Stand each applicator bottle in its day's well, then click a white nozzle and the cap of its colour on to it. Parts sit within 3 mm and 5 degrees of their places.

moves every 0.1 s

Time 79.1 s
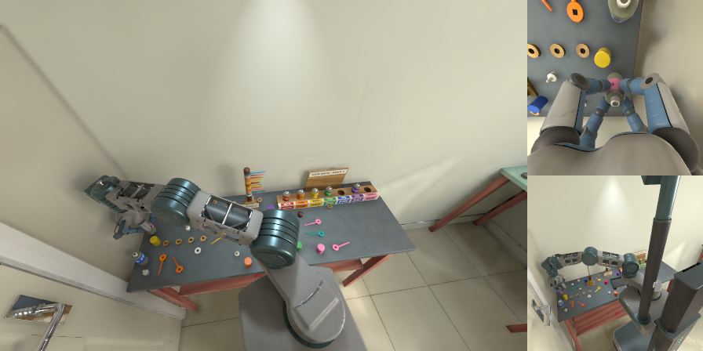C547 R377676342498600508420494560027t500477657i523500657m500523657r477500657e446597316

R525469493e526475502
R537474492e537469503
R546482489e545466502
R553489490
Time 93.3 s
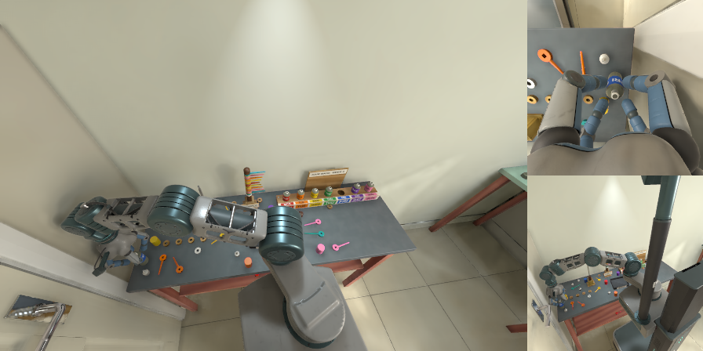C547 R379680312500600500420500560043t500469657i531500657m500531658r469500657e448595308

R500514500
R500507500t500505500i495500500m500495500r505500500
R500502500t500505500i495500500m500495500r505500500
Rt500505500i495500500m500495500r505500500
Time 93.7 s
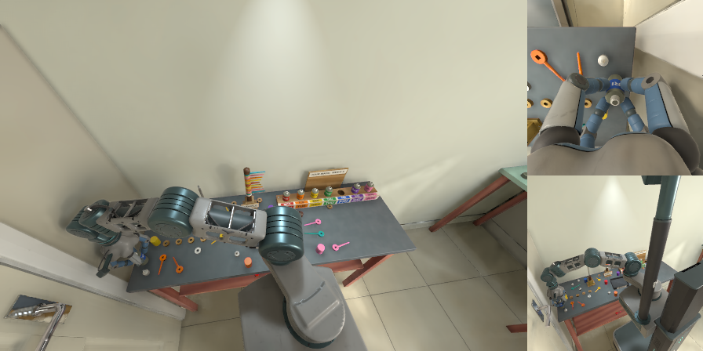C547 R378682312500600500420500560031t500476658i525500658m500525658r475500658e448597308

R500500500t500501500i495500500m500495500r502500500
Rt500503499i495500498m500495498r505500498
Rt500506497i490500495m500490495r510500495
Rt500510495i486500493m500486493r515500493
hold
Rt500508496r513500494
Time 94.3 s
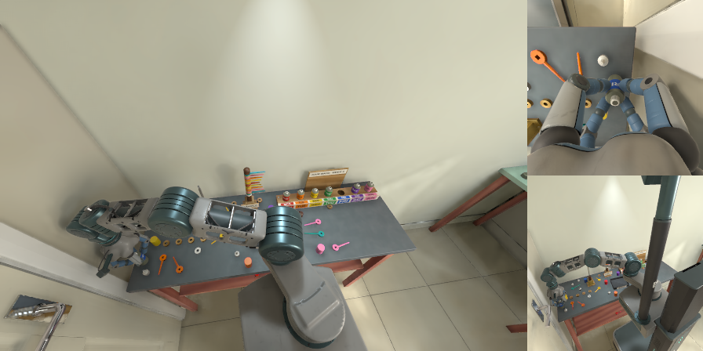C547 R378683312500600500420500560027t500477657i523500657m500523657r477500657e448597308

hold
R500496500
R502492500
R509490502
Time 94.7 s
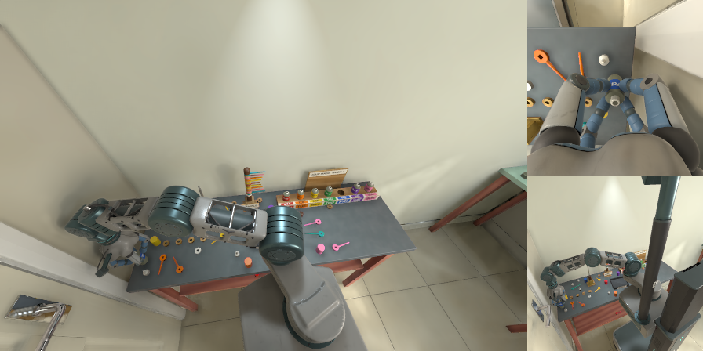C547 R379681312500600500420500560027t500477657i523500657m500523657r477500657e448596308

R518490505
R529490508
R537490510
R546490513
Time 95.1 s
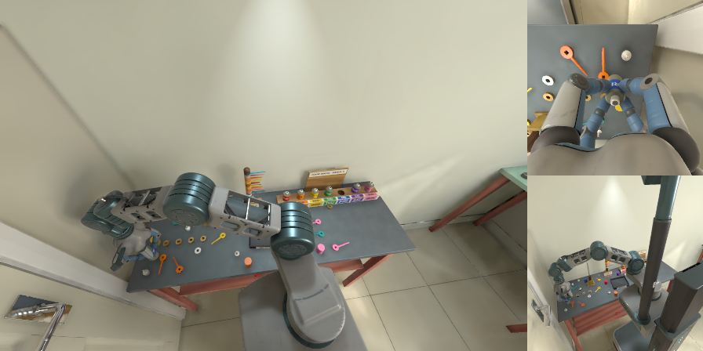C547 R392677316499600500420499560027t500477657i523500657m500523657r477500657e458588311

R552490514
R554492515e546476510
R554494515e544481509
R555496515
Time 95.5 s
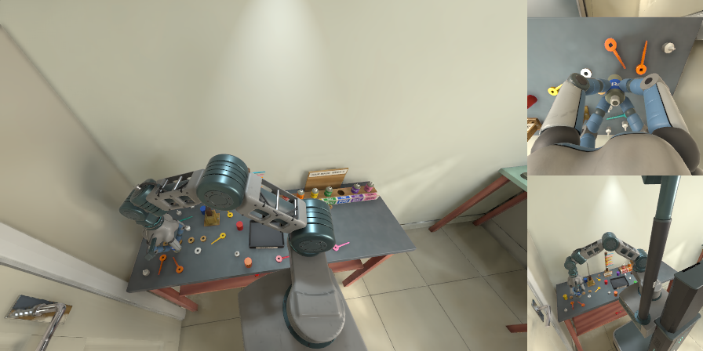C547 R415674323499600500420499560027t500477657i523500657m500523657r477500657e478578315

R555496515
R555496515
R554496515
R555497515
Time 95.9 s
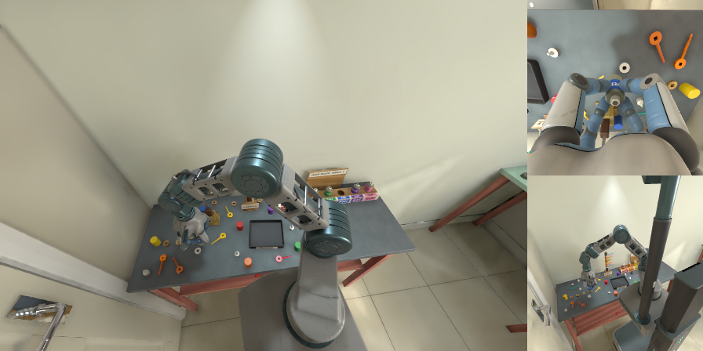C547 R439673329499600500420499560027t500477657i523500657m500523657r477500657e497569317

R555497515
R555497515
R554498515e540489499
R554498515e539491498
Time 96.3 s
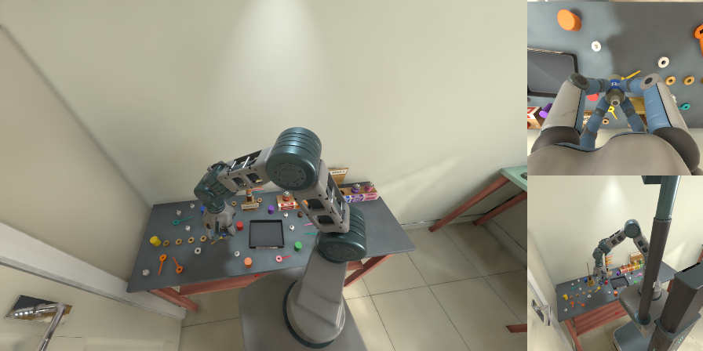C547 R462671336499600500420499560027t500477657i523500657m500523657r477500657e514562317

R555498516e539490497
R554498516
R555498515
R554498515
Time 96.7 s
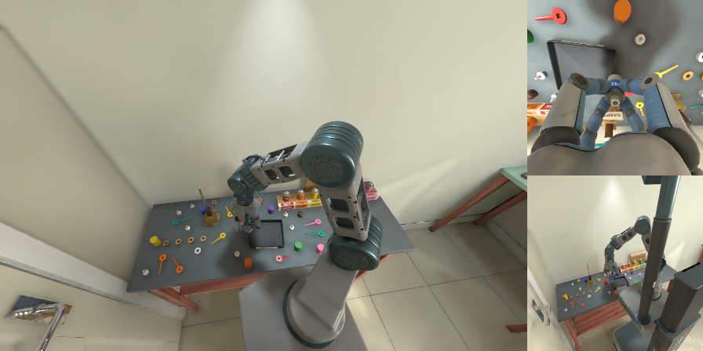C547 R486671342499600500420499560027t500477657i523500657m500523657r477500657e531558315

R555498515
R554498516
R554498516
R554498516
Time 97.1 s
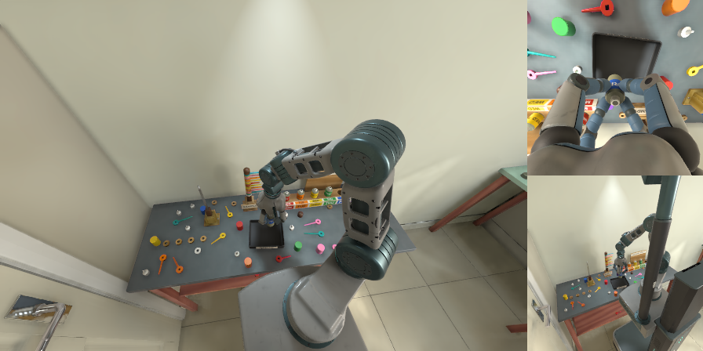C547 R509670349499600500420499560028t500477657i523500657m500523657r477500657e545555313

R555499516
R554499516
R554498516
R554498517
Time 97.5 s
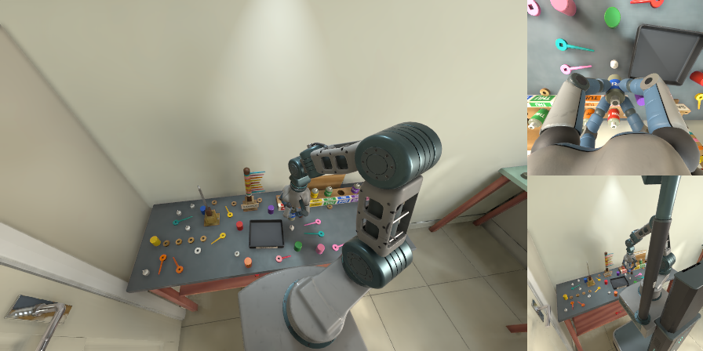C547 R533669356499600500420500560028t500477657i523500657m500523657r477500657e556554310

R554498518e521504498
R553499519e520506500
R553499519
R552499521
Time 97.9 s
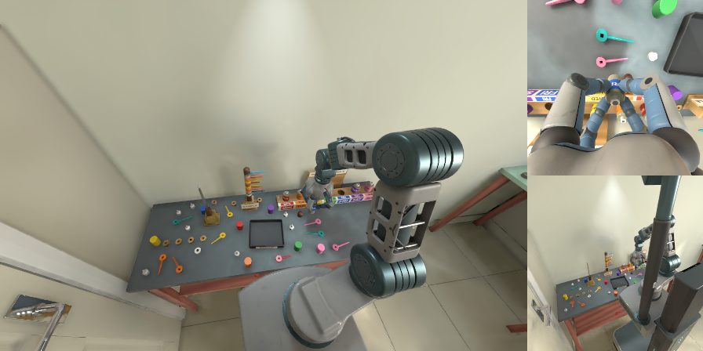C547 R556669364499600500420500560028t500477657i523500657m500523657r477500657e565556311

R552498521
R552499523
R551499525
R548499529
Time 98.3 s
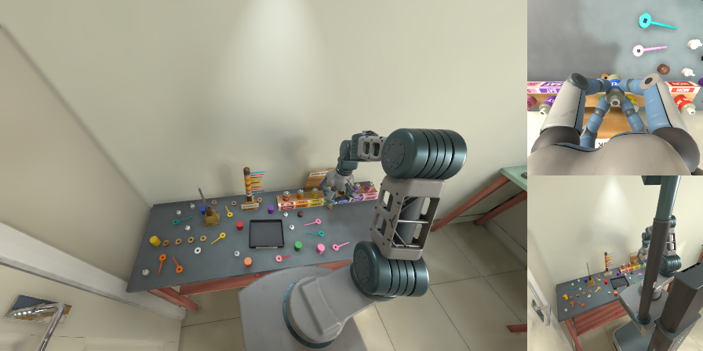C547 R578668374499600500420500560027t500477657i523500657m500523657r477500657e573559316

R544499533
R538500535
R532501534t500507497m499486493r513499494
R526502529
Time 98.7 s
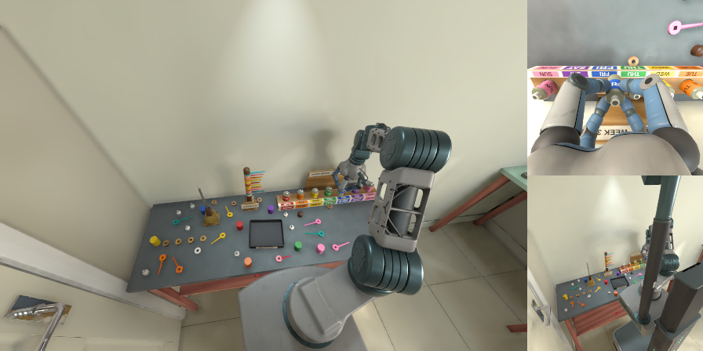C547 R594668389499600499420500560027t500477657i523500657m500523657r477500657e579566327

R519502522
R511504513
R504505505
R500504501
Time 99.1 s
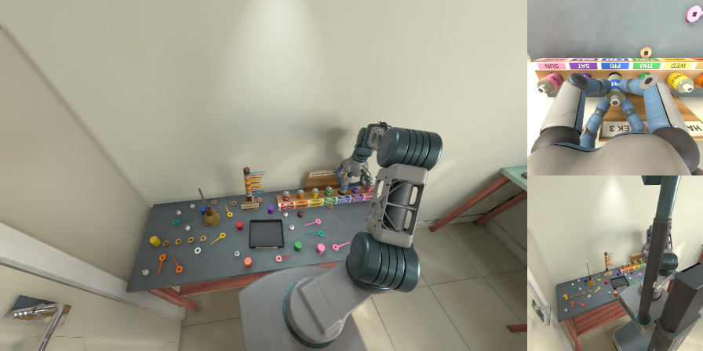C547 R598670394500600500420500560028t500477657i523500657m500523657r477500657e581570333

hold
R500500500
hold
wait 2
R499503500
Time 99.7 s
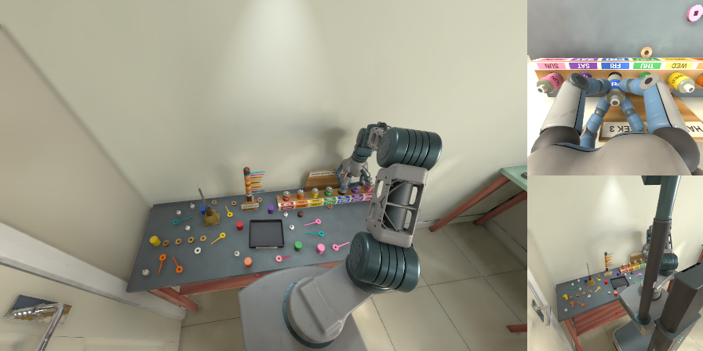C547 R598671394500600500420500560028t500477657i523500657m500523657r477500657e581570333

R499507501e502506501
R499509501
R500509500i487499493r513499494
R500508500
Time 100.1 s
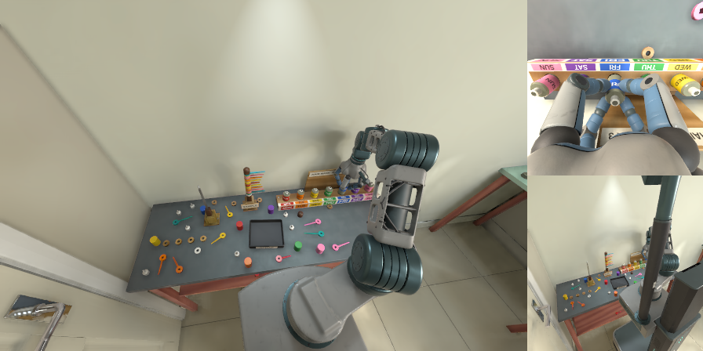C547 R597674394500600500420500560027t500477657i523500657m500523657r477500657e582572334

R500509500
R500510500
R500510500
R500509500
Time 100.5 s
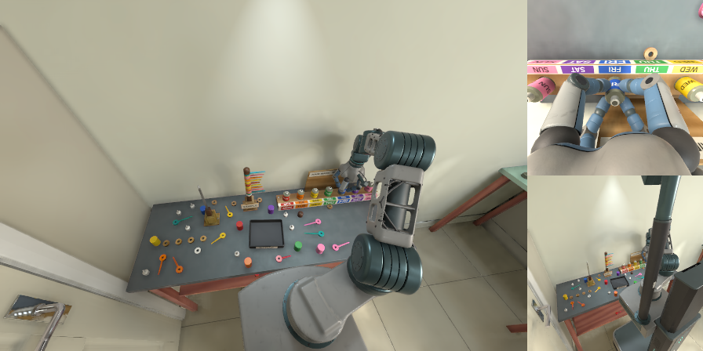C547 R598679394500600500420500560027t500477657i523500657m500523657r477500657e582574335

R500506500i487499494m499487494r513499494
R500503500
Ri487499494m499487494r513499494
Ri487499494m499487494r513499494
Ri487499494m499486494r513499494
Ri487499494m499486494r513499494
Ri487499494m499486493r513499494
Rt500505498i490499496m499490495r510499496
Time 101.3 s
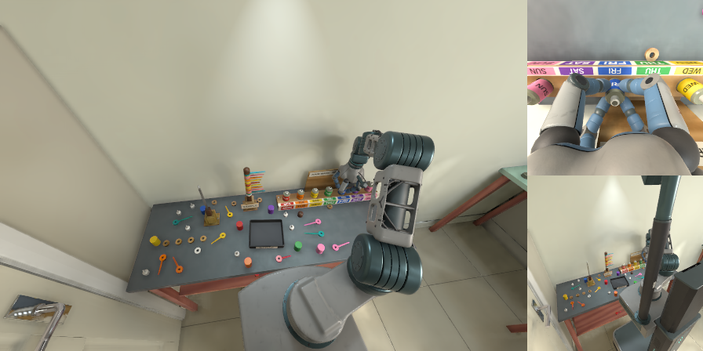C547 R598680394500600500420500560027t500477657i523500657m500523657r477500657e583575336

R500501500t500502500i497500499m500496499r503500499
R500502500t500499500i501500500m500501500r499500500
Rt500497500i503500500m500503500r497500500
Rt500496500i504500500m500504500r496500500
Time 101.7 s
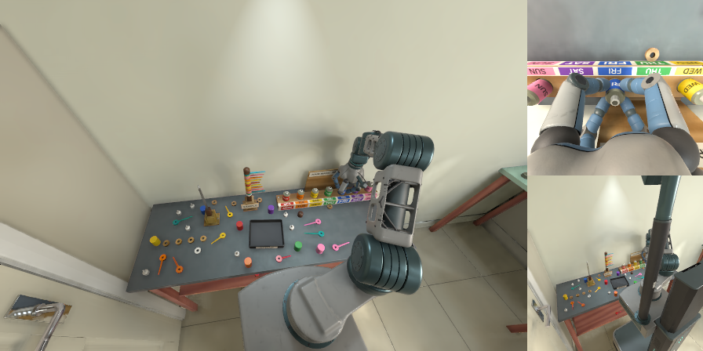C547 R598680394500600500420500560031t500475657i525500657m500525657r475500658e583575336

Rt500497500
hold
Rt500499500m500502500r498500500
Rt500499500i501500500
Rt500499500i501500500
Rt500499500i501500500
R500499500i501500500
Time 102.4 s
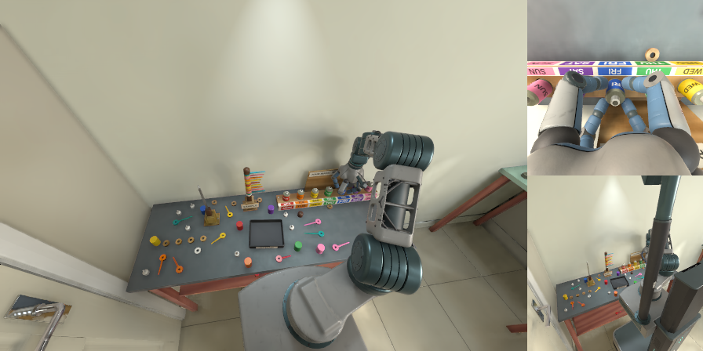C547 R598681394500600500420500560040t500471657i529500657m500529657r471500658e583575336

R500496500
R500492500
R499487500
R499482500
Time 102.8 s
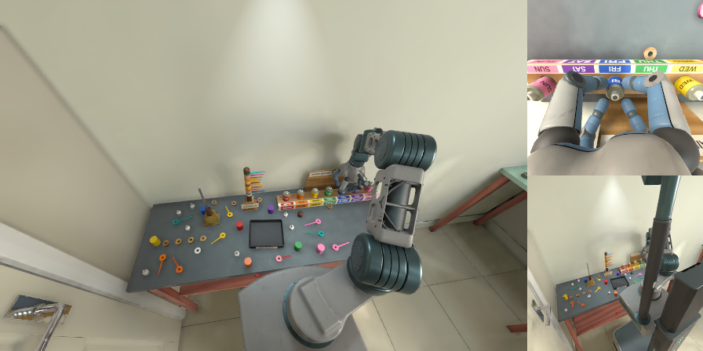C547 R597676394500600500420500560040t500471657i529500657m500529657r471500658e582573335

R497482497
R494484495t500505500i495500500m500495500r505500500
R489485492
R484485489t500505500m500495500r505500500
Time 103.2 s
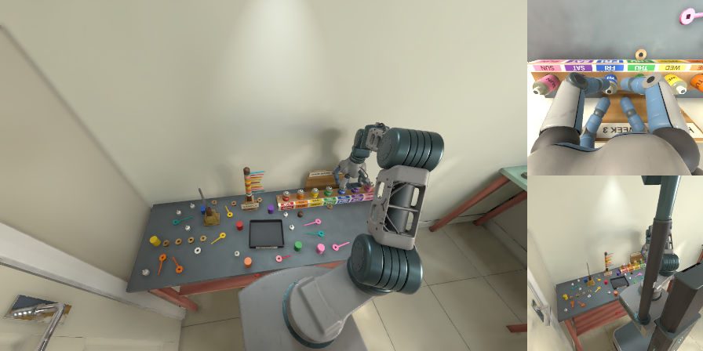C547 R594669391500600500420500560032t500475657i525500657m500525657r475500658e580569331

R477484483t500501499m500498499r502500499
R471483478500501500500t500504498i494500497m500493497r507500497
R465483474t500501500i498500499m500498499r503500499
R461485471499502500500t500504499i494500498m500494498r506500498
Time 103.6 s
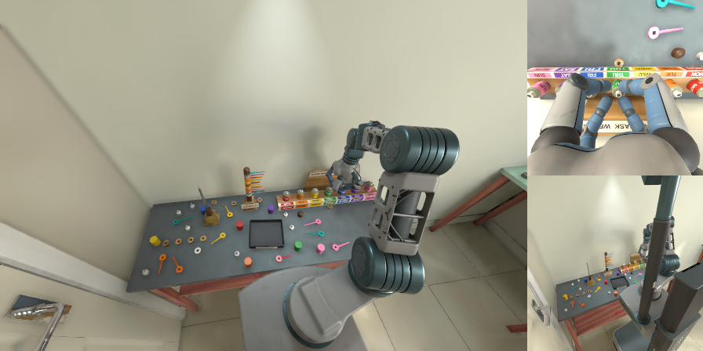C547 R581662382500600501421500561024t500478656i522500656m500521656r479500656e575561321

R458489470t500506498i491500496m500491496r509500496
R457494469t500507497i490500496m500490496r510500496
R457501469t500496502i505500503m500506503r495500503
R458507469t500494503m500508504
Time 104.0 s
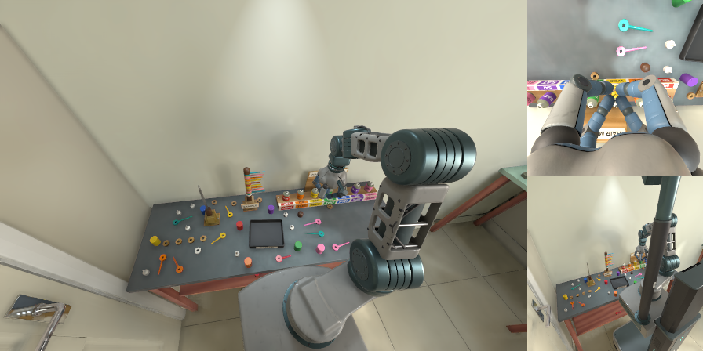C547 R563661368501600501422500562018t500480656i517500655m500517655r484500655e568555310

R459514470i508500504m500508504
R460519471500499501500e491500492
R460523474
R461525476499499501500
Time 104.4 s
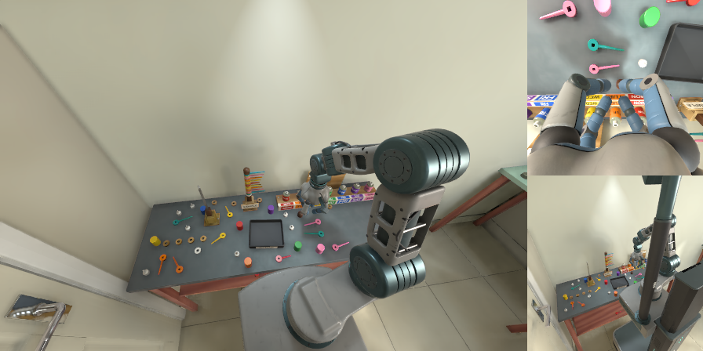C547 R545670357500600501421500562026t500477657i522500657m500522657r478500657e563554307

R463526481499498501500
R468525484
R475520487
R480516490
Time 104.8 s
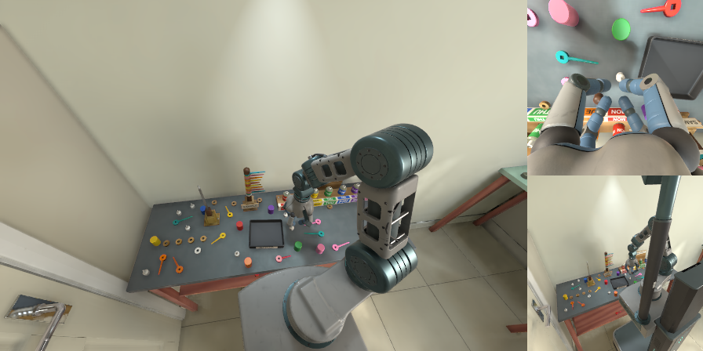C547 R533679350500600500420500561026t500477657i522500657m500522657r478500657e555556312

R488512494
R496509498
R500505500
hold
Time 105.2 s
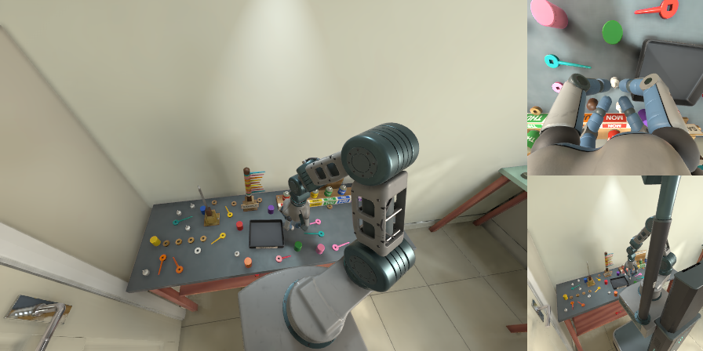C547 R531683349500600500420500560026t500477657i522500657m500522657r478500657e552557315

hold
R500508500
R501516500
R501518500
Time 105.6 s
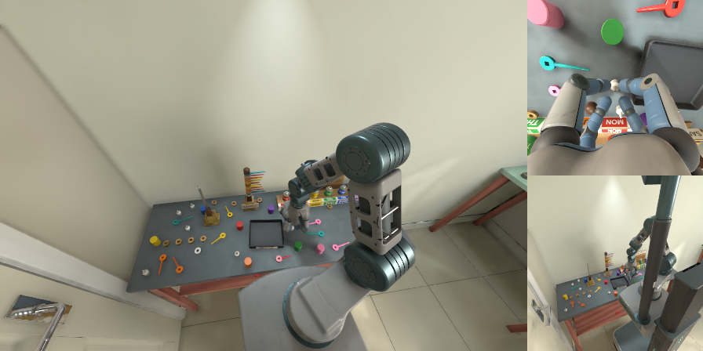C547 R531687349500600500420500560026t500477657i522500657m500522657r478500657e551559318

R500515500t500505500i495500500m500495500r505500500
R499511500
R500506500t500505500i495500500m500495500r505500500
R500502500t500505500i495500500m500495500r505500500
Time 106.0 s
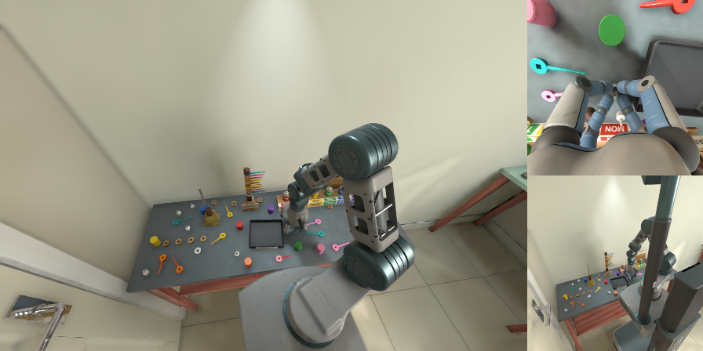C547 R531691349500600500420500560016t500483657i517500657m500517657r483500658e548561321

Rt500505500i495500500m500495500r505500500
Rt500505500i495500500m500495500r505500500
R500500500t500505500i495500500m500495500r506500500
Rt500505498i492500496m500492496r509500496
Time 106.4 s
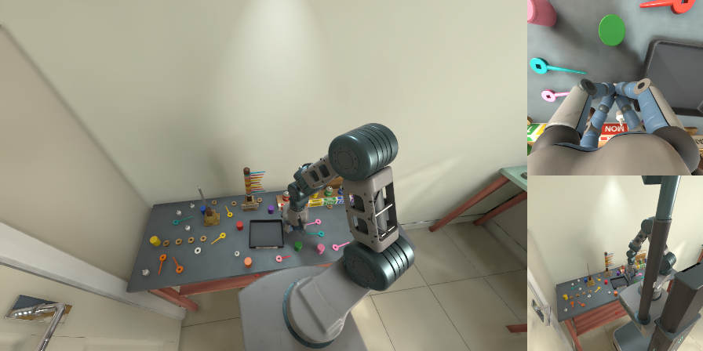C547 R531691349500600500420500560007t500488658i513500658m500513658r487500659e548561321

Rt500504497m500492495r508500495
hold
Rr505500497
R500500500m500495497
R500497500
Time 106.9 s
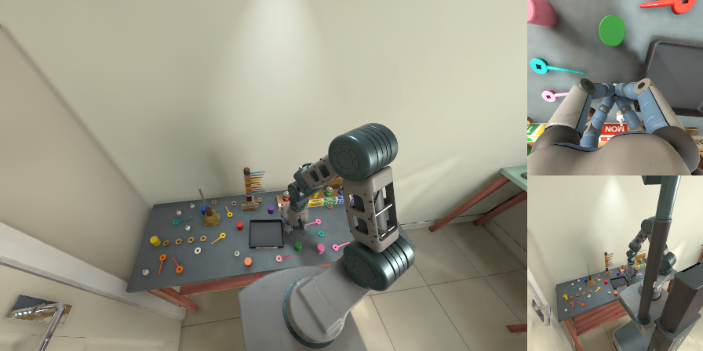C547 R531691349500600500420500560004t500489656i512500657m500512656r489500657e548561321

R500493501
R499489505
R498485512
R498481520
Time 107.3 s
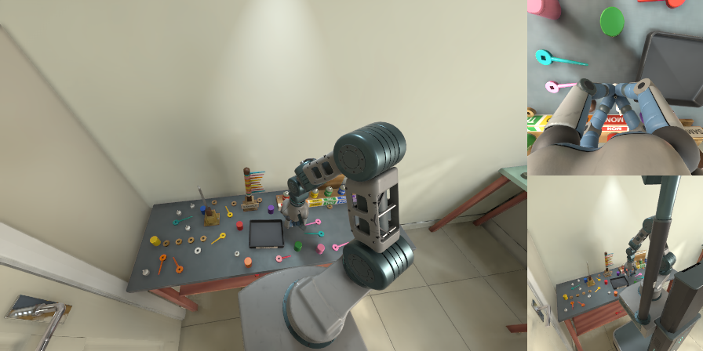C547 R531686352500600500420500560004t500489656i512500657m500512656r489500657e550559319

R497477526
R496472531
R495469535
R495467538
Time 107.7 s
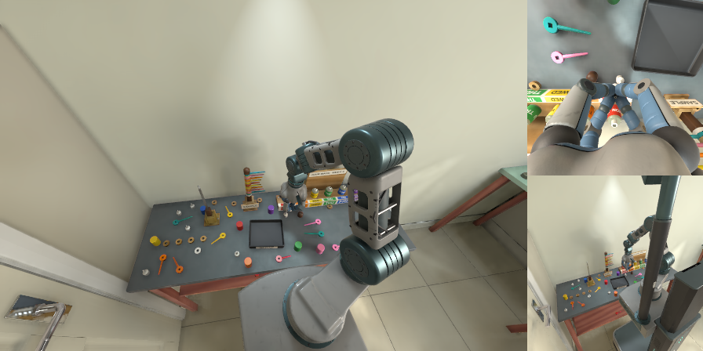C547 R529673366499600500420500560004t500489656i512500657m500512656r489500657e552558320

R495467538
R495470535
R496474531
R497479525
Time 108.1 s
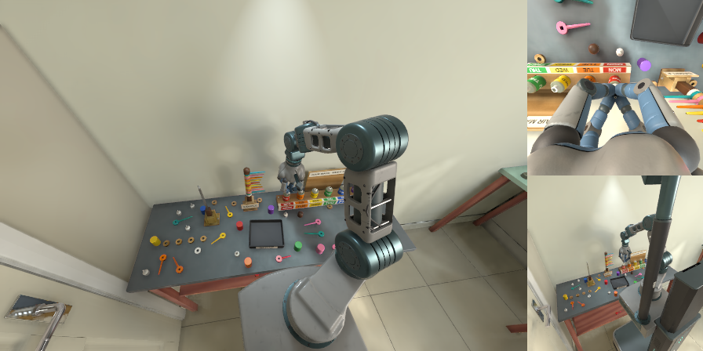C547 R527661380499600500420500560004t500489656i512500657m500512656r489500657e551558323

R497484519e499504506
R498493511
R500502504
hold
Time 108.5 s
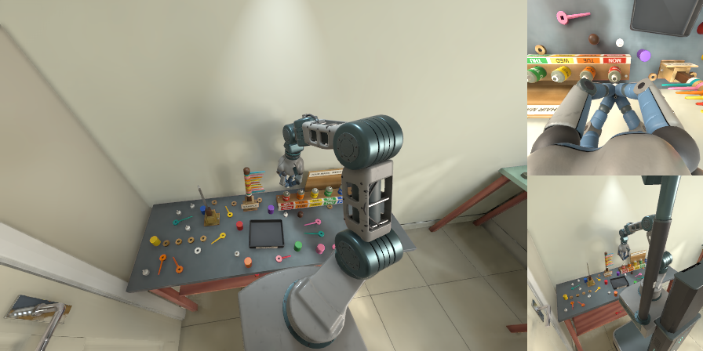C547 R526659384500600500420500560004t500489656i512500657m500512656r489500657e551559326

hold
hold
hold
hold
R501509500
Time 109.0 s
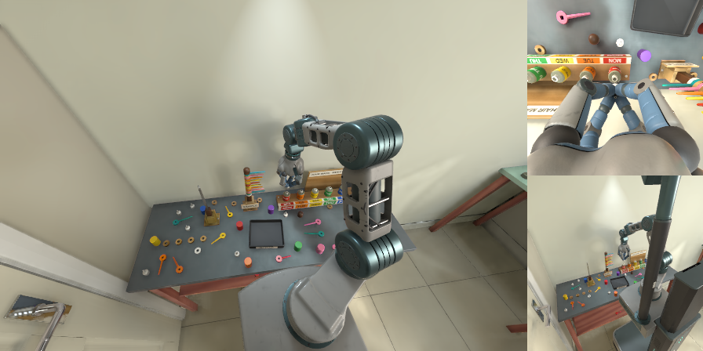C547 R526659384500600500420500560004t500489656i512500657m500512656r489500657e551559326

R501518500
R501522500
R501519500
R501514499
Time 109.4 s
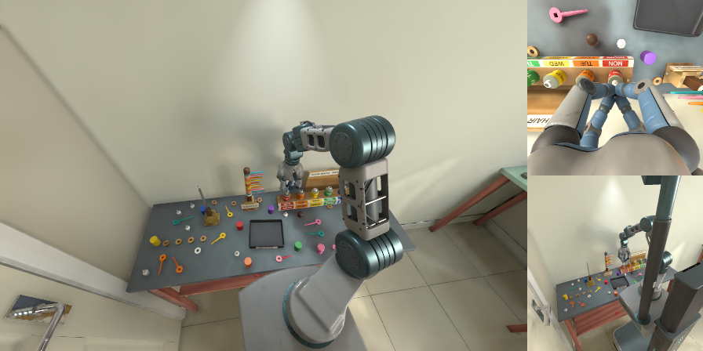C547 R527667384500600500420500560004t500489656i512500657m500512656r489500657e550561329

R500510500
R500508500
R500507500
R500509500
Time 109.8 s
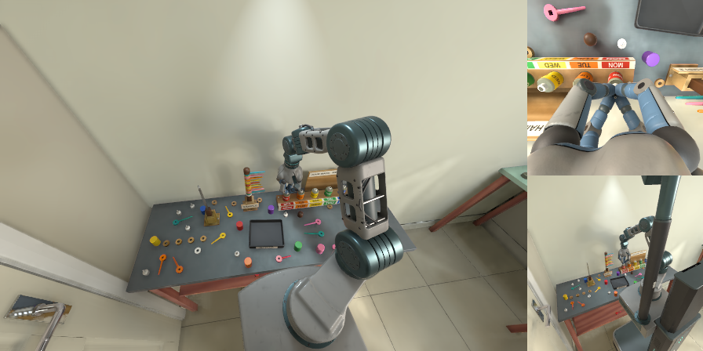C547 R527670384500600500420500560004t500489656i512500656m500512656r489500657e549562331

R500512500
R500514500
R500516499
R500515499
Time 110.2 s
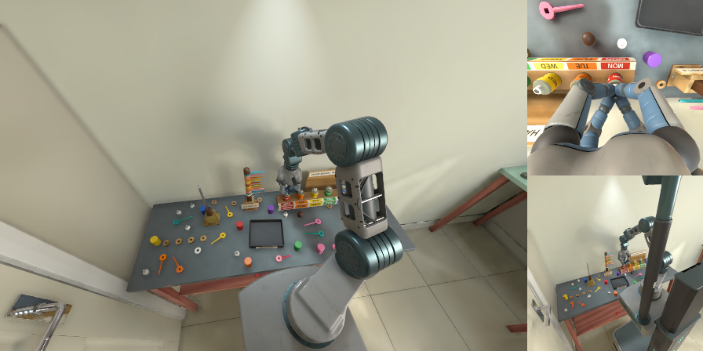C547 R527673385499600500420499560003t500489656i512500656m500511656r489500656e548563333

R501511499
R501506499
R501500499
R501495499
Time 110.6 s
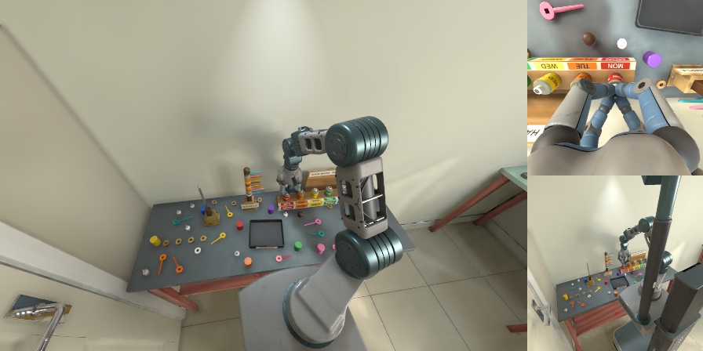C547 R527672384500600500420499560004t500489656i512500656m500512656r489500656e549563332

R500491500
R500491500
R500494500
hold
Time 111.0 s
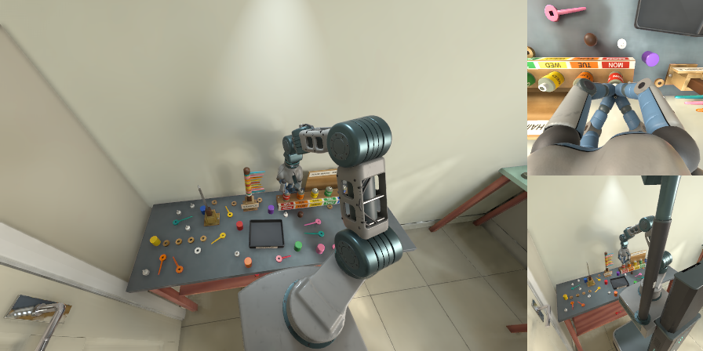C547 R527669384500600500420500560004t500488656i512500656m500512656r489500657e549562330

hold
hold
R500505500
R500509500t500502499i496500498m500496498r504500498
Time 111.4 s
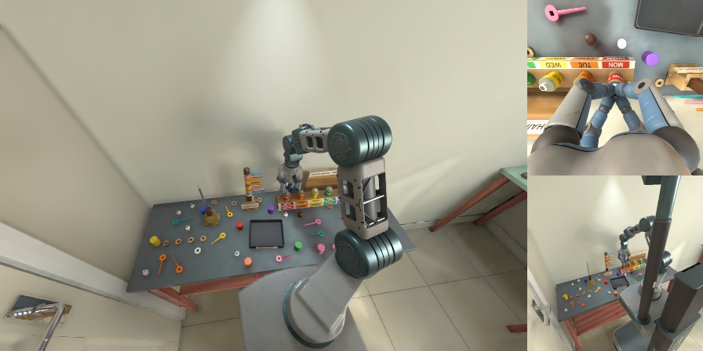C547 R527670384500600500420500560004t500488656i512500656m500512656r489500657e549562331

R500508500t500501499i499500499m500499499r502500499
R499504500t500499500i501500500m500501500r499500500
R500502500t500497500i503500500m500503500r497500500
R500501500t500495500i505500500m500505500r495500500
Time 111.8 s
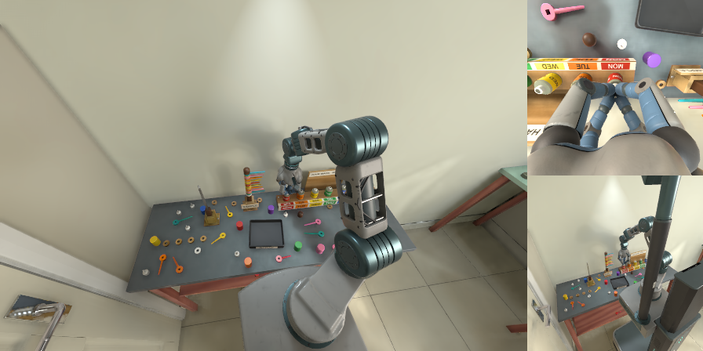C547 R527672384500600500420500560007t500487656i513500657m500513656r487500657e549563332

Rt500493500i508500500m500506500r491500500
Rt500494501i507500501m500505501
Ri504500501m500504501
Rr498500501
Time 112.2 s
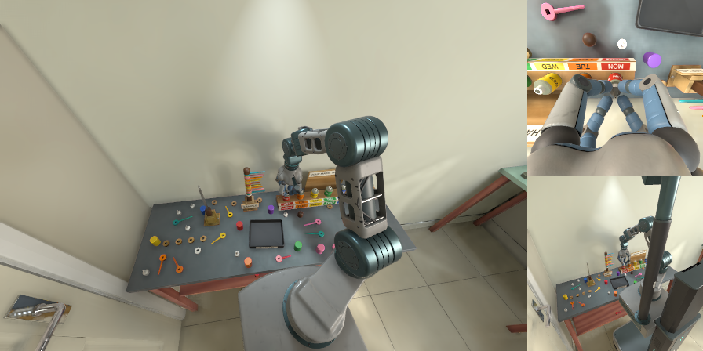C547 R527672384500600500420500560021t500480657i521500657m500520657r479500657e549563332

hold
hold
R500496500t500498500i501500500m500502500r499500500
R500492500
R499487499i501500500
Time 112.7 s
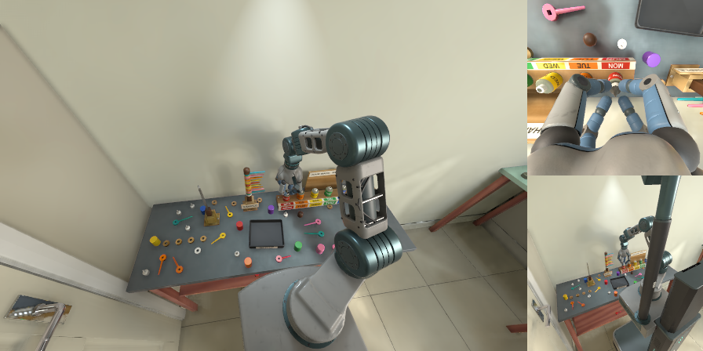C547 R527671384500600500420500560024t500478657i522500657m500522657r478500658e549562331

R498485497
R496485491
R493488484
R489492475
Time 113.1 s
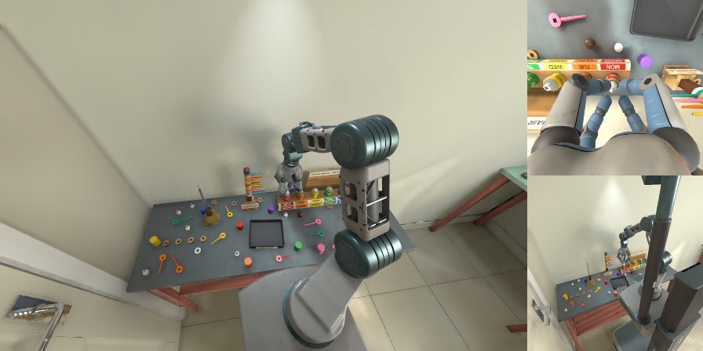C547 R525665380500600500420500560025t500478657i522500657m500522657r478500658e550559326

R484496467500501500500
R480500460500503500500
R476504456500504500500
R473506456499507500500
